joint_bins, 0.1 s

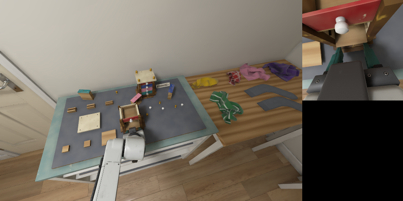R joints -93 55 110 94 -41 -38 -19, 783 203 56, 63 0 -78, 0 -100 0, 56. Torso joints 597. Base. Camera 514 176 680, 58 -15 -80, -26 -97 0

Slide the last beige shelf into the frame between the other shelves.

131 128 126 125 127 129 129 153 128 128 128 128
